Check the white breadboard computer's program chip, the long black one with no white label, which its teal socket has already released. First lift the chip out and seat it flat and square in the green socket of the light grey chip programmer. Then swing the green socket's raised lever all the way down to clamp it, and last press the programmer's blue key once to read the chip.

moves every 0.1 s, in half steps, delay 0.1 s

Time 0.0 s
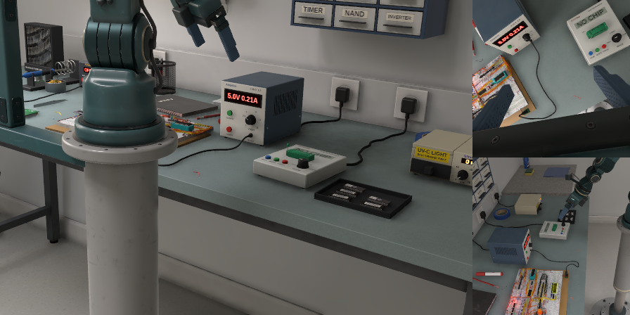C518 R491546560537585539560510420110

hold
R495506514500504504500
R487512533499512510500
R477522556500520518500
R469532573500526522492
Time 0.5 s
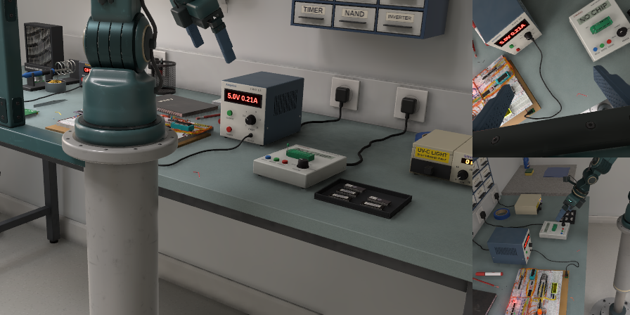C518 R488549566534587536552514416110

R464540581498530524500
R462544585498530526482
R464546583498530524500
R466548581496532524480
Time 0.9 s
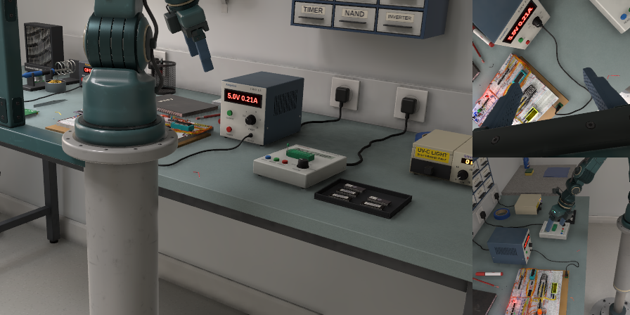C518 R480558583525593527530520407084

R466550579494534524500
R467552577494534522486
R469552573494532520500
R469554567492532519500
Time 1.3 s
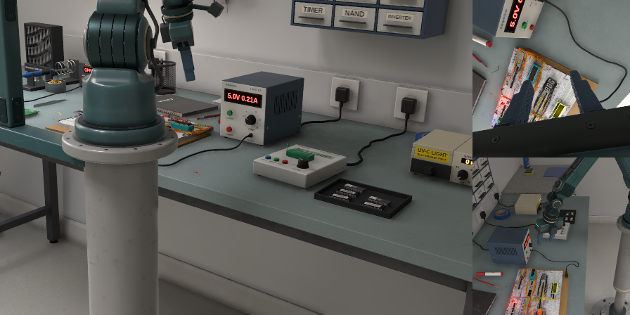C518 R473568599516597518503517402050

R472554560490534519500
R475554554490534517500
R480552546491534515500
R482552538489534515497
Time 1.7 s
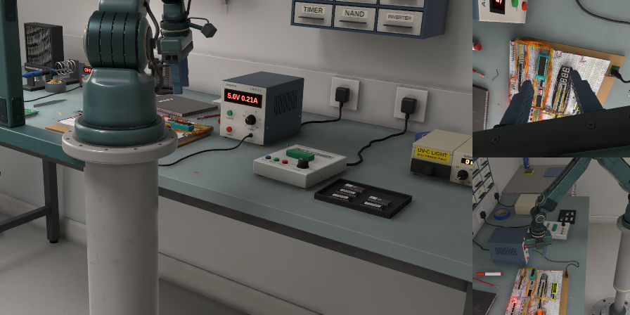C518 R468578609508599508481510402050

R485546527489530513500
R490534517491524509500
R495520510495514506500
hold
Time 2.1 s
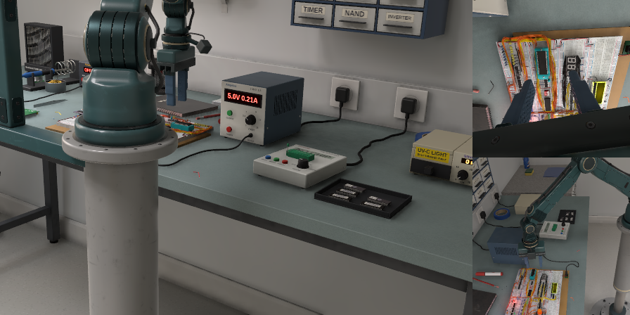C518 R465587615501600500460500408047

R500502500500502502500
hold
hold
hold
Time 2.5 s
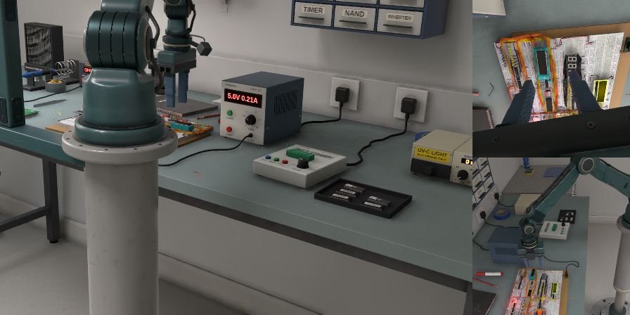C518 R466587615500600500459500409047

hold
R508510503500506500475
R516522506500512500500
R517534508500518500500
R515536507502518500500
R512536505500514498500
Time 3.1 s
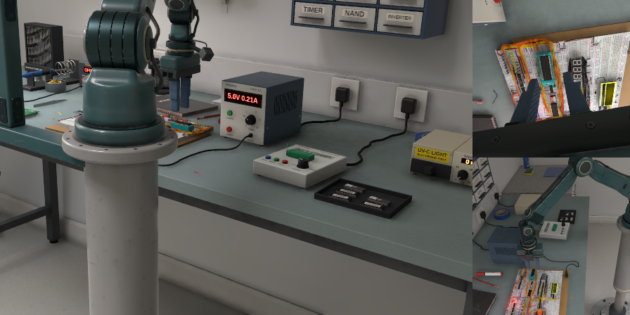C518 R468591616500600500453499412023

R506532503500508498500
R502526502
R502518500
R500512500
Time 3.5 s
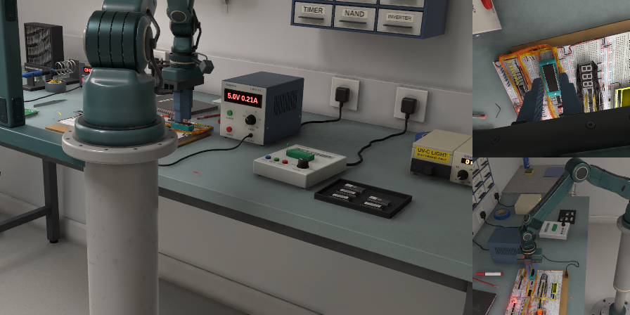C518 R469598617500600500447500415022

R500508500
hold
R500500500
R500500500500500500489
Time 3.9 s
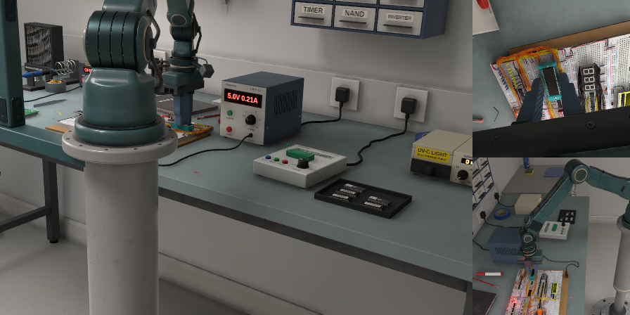C518 R469600616500600500447500415022

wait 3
R500500500500500500494
hold
R500498500
R500496500
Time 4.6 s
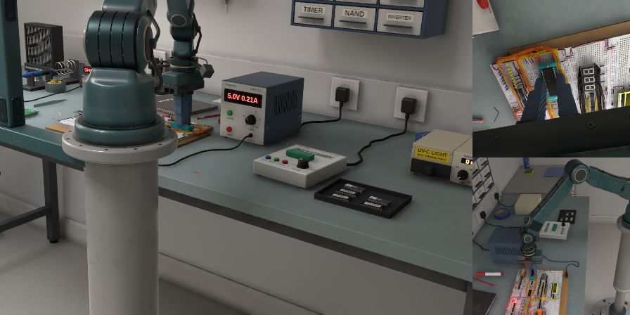C518 R469600616500600500447500415015

R500490500
R500480500
R500470500
R500466500
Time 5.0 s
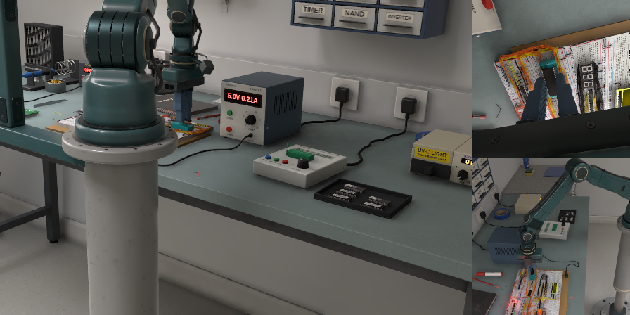C518 R469596617500600500447500415015

R500466500
R500478500
hold
R500498500
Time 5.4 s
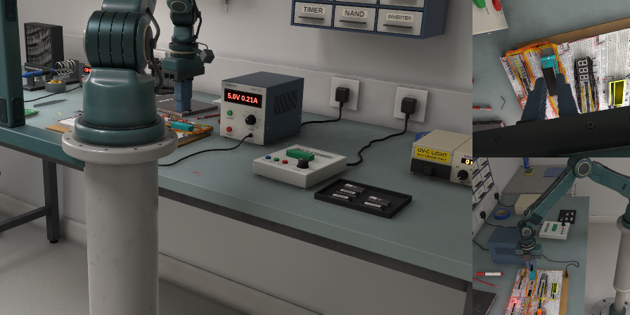C518 R469591616500600500447500415015

hold
R500500500
R503492492
R510476481500502500500
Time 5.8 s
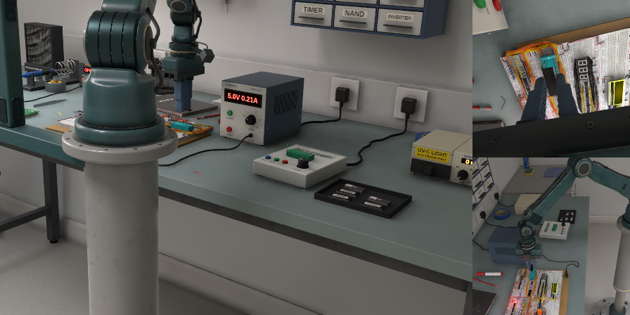C518 R470591616500600500447500415015

R524458464500504500500
R539450445500506500500
R553452433500508500500
R561460427
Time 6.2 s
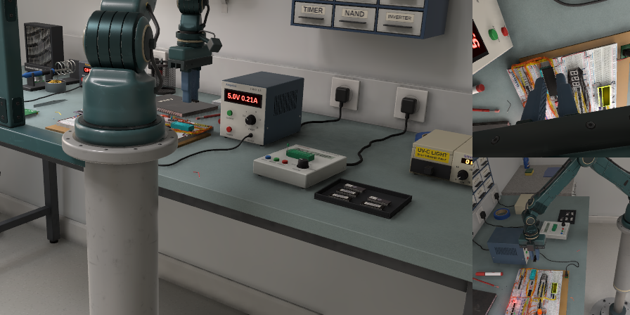C518 R477581606500600501443501417015

R565470426498506500500
R567478426498506500500
R571484426500506500500
R573488429500506500500
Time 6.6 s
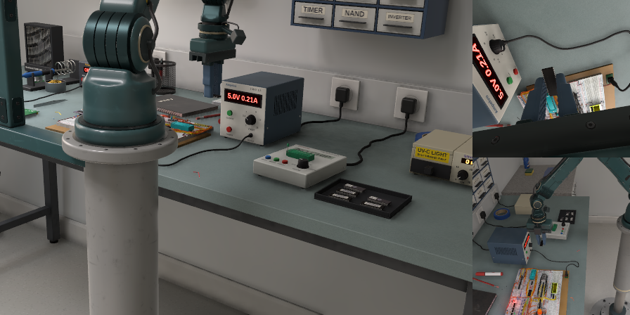C518 R491576591500600501440500420015

R575492429
R575498431498504500500
R575502431500506500500
R577508431500506500500
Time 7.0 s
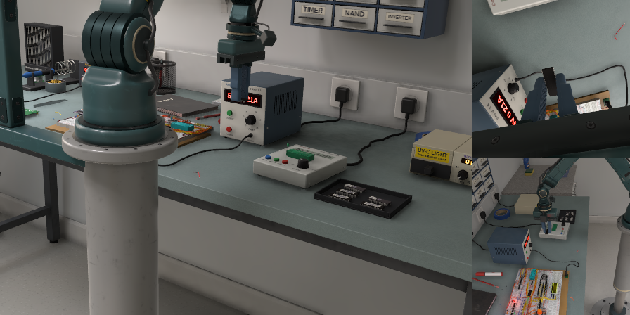C518 R507575576500600500437500422015

R577514433500506500500
R577518433498506500500
R574526437498506498500
R574536441500506498500
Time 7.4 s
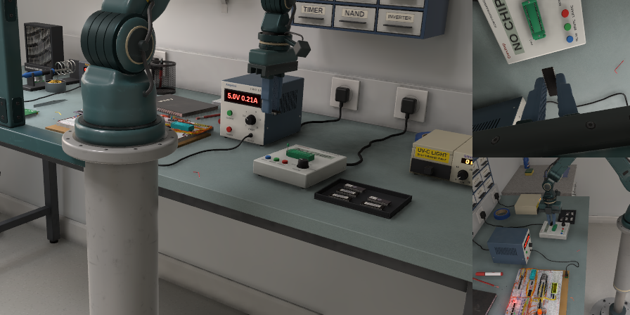C518 R523579563500600500434500425015

R565544452500506500500
R549542467500506500500
R530532481
hold
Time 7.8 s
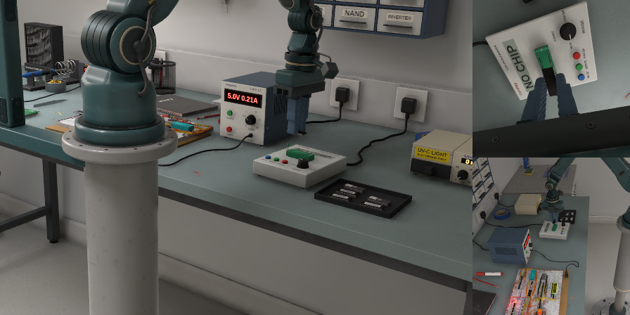C518 R533587555500600500431500427015

R502504498500502500500
hold
hold
R504512500500494500500
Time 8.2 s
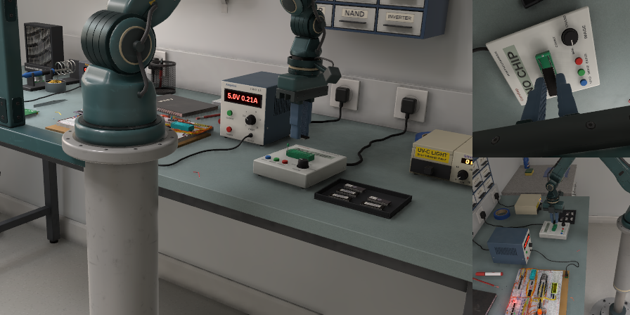C518 R534588555500600500431500428015

R510522501500490500500
R510528499500488500500
R506526501500490498500
R502520500
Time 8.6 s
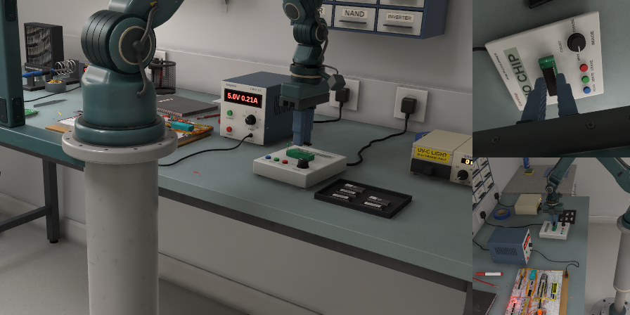C518 R536593555500600500436500423015

R502514500500498500500
hold
hold
hold
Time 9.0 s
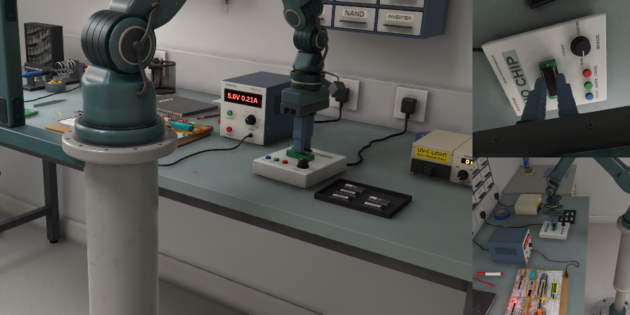C518 R536595555500600500437500422015

R500500500
R500504500
R500506500
R500506502
R500504502
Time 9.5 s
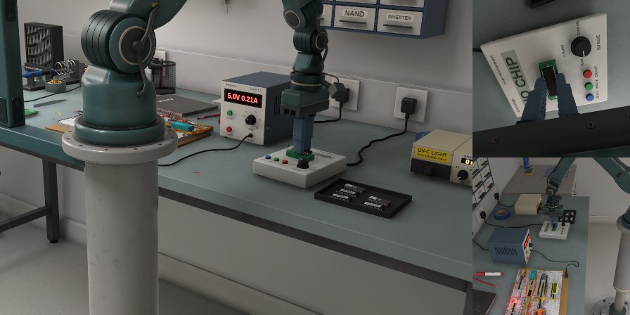C518 R536596555500600500437500422015

R500504500
hold
R500502500500500500510
R500500500500500500509
hold
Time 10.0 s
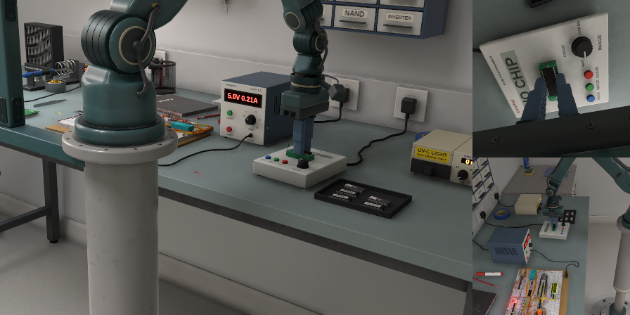C518 R536596555500600500437500422015

hold
hold
R500492500
R500482500500498498500
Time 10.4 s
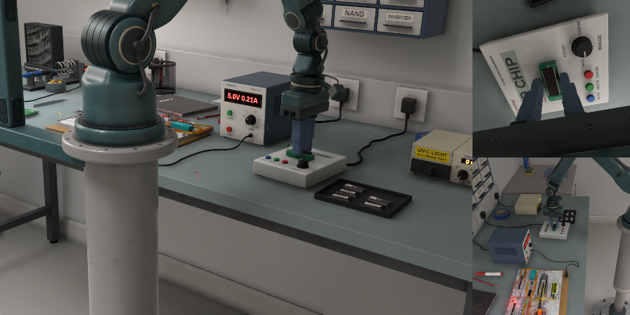C518 R536596555500600500437500422024

R500480500502490496500
R498482500507480493497
R498484498509472489500
R496482496509468485500
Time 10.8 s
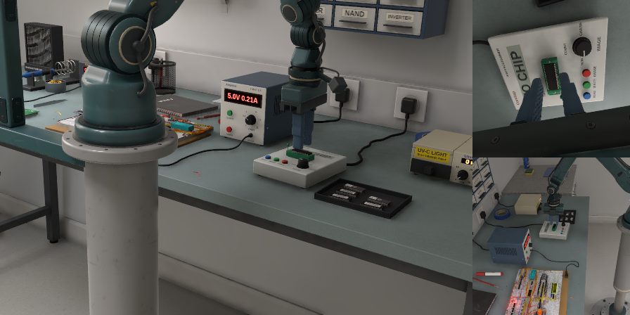C518 R536592555504600503445505417024

R496484496510466483500
R494486495510466483488
R495490493508466483500
R495492491506466482500
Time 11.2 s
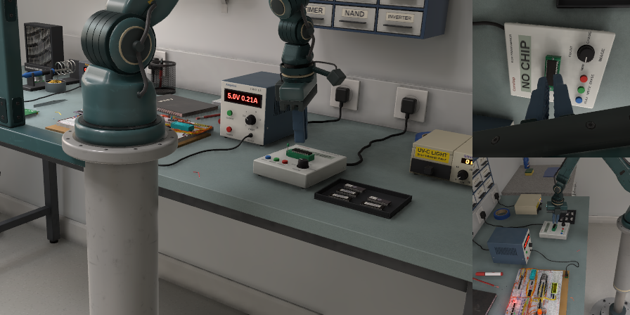C518 R535589554515598513471517406008

R495492491506468480500
R495494491506468480492
R493498491504468480500
R493500493504468480500
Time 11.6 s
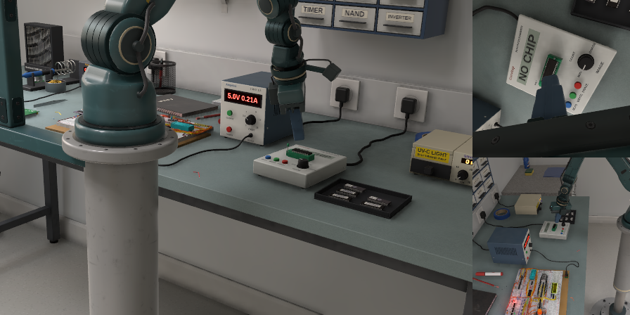C518 R534588552524595522497523403000

R495500493504468478500
R495502493502468478500
R495504493502470476500
R495506493502470476500
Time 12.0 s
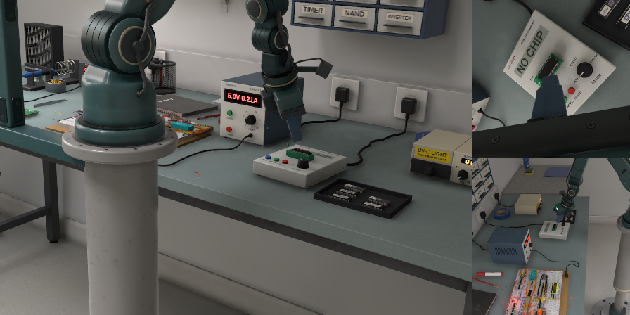C518 R532588551533589530522524406000

R497506494500470476500
R496506496498472476500
R498508498498476478500
R498506500500482484500
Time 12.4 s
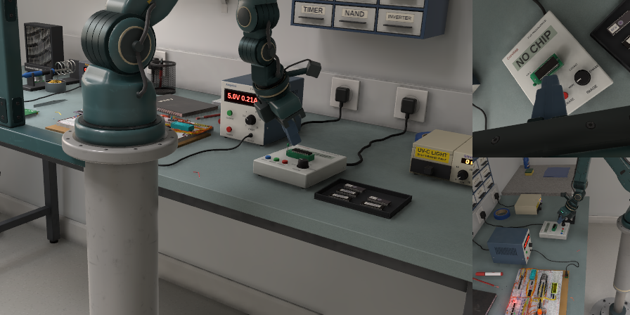C518 R532589550540584537542519411000

R500504500501490490500
hold
R500500500500500500500
hold
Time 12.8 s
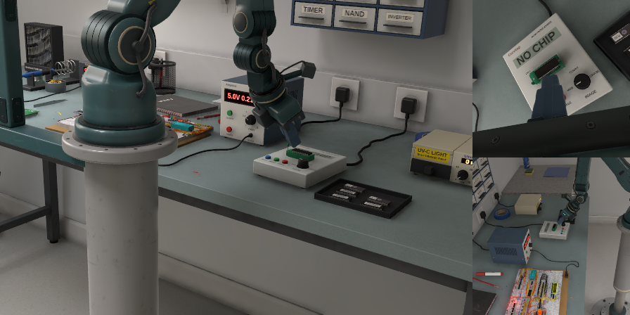C518 R532590550542582539549516414000

hold
R503504508507498493500
R506508517513496485500
R506512525518494482500
R503510528518494482500
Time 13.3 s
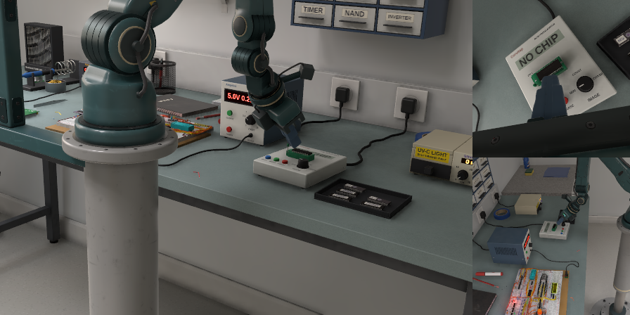C518 R532591552547576545552518416000

R496508526511496489500
R488506523
R484506519
R482506516
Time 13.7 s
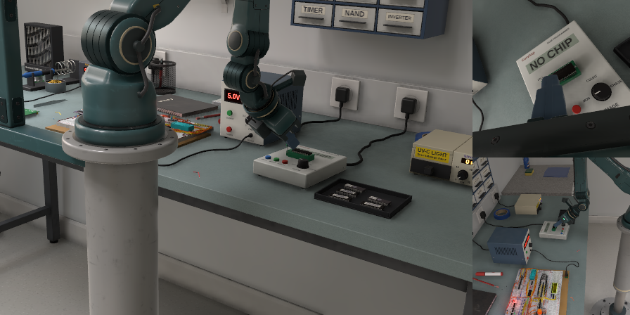C518 R531593557550570551555520419000

R485508513
R487510511
R491510505
R496510504
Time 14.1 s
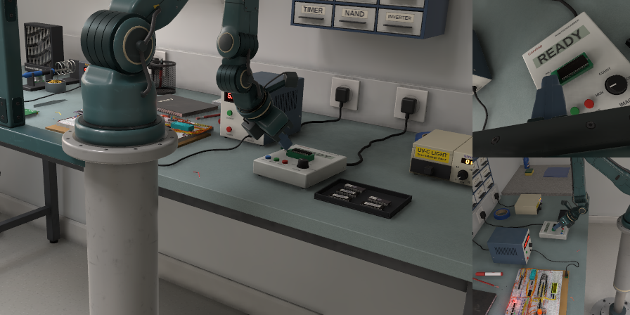C518 R528594560550570551555520419000

hold
hold
R496496498495500506500
R488488495491500511500
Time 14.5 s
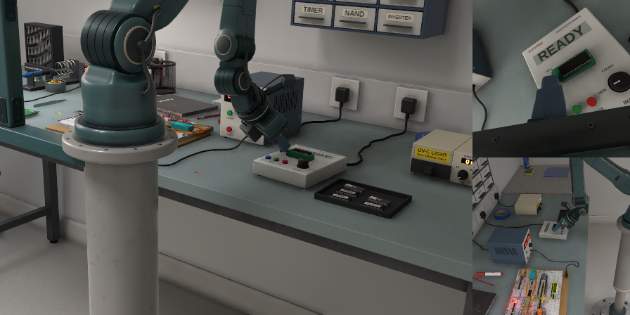C518 R528595560550570551555520419000

R473486485482500516500
R458492476478500522500
R462502476478500522500
R475510484484500517500
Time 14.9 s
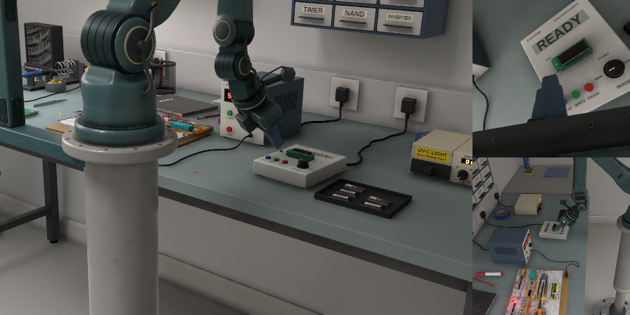C518 R522593556541582541552516416000

R491510493491500509500
hold
hold
hold
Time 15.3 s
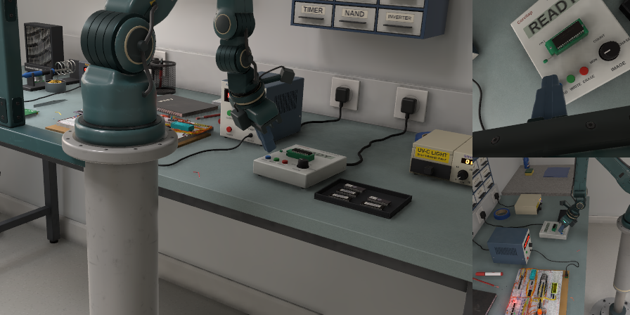C518 R520595555536586536552514416000

R500506500
R498512502
R498514502
R500512500
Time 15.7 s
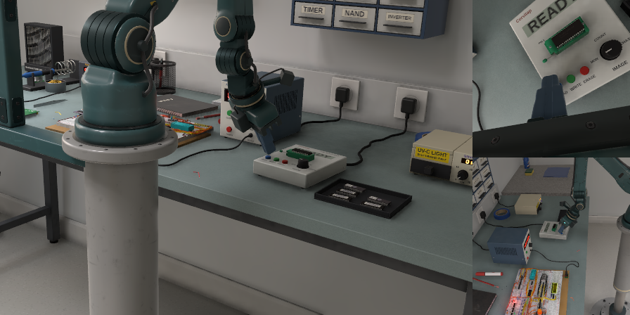C518 R519597555536586536552514416000

hold
hold
R500492500
R500484500500500500514
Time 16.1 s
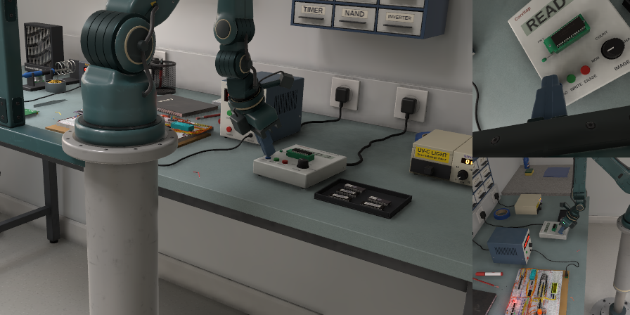C518 R519597555536586537552514416000

R500472500
R500462500498500500540
R500446500498500502540
R500436500498500502540
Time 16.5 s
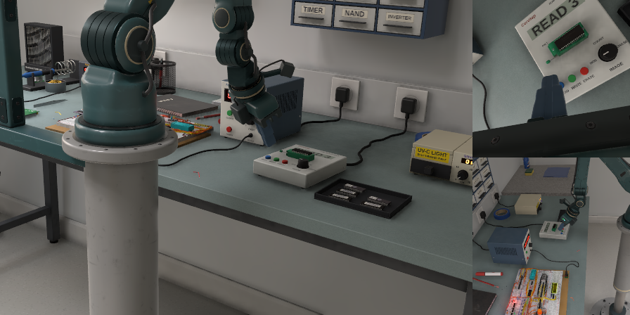C518 R519590555536586536552514415004

R502432500498500502540
R500434500498500502540
R500446500498500502540
R500460500498500502535
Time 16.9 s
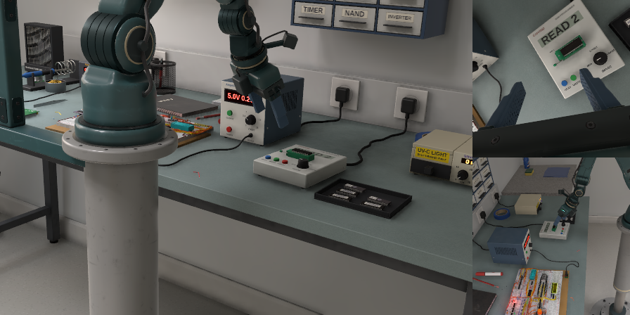C518 R519576555534587534551513415094

R500480502
hold
R500500500
hold
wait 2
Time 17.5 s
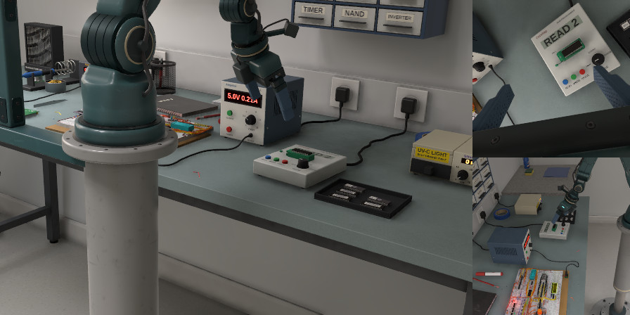C518 R519573555534588534551513415110

hold
hold
hold
hold
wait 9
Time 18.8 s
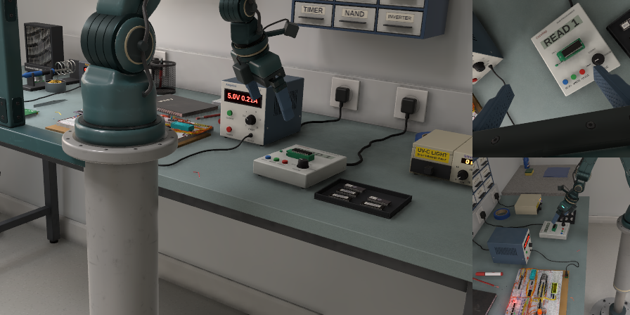C518 R519573555534588534551513415110

hold
hold
hold
hold
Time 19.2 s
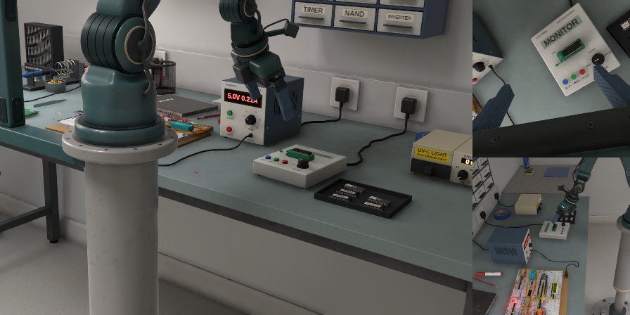C518 R519573555534588534551513415110

hold
hold
hold
hold
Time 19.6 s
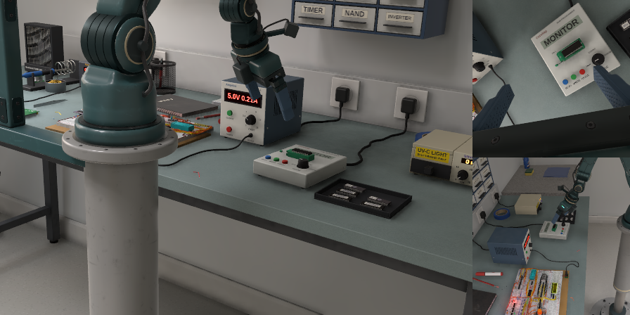C518 R519573555534588534551513415110

done
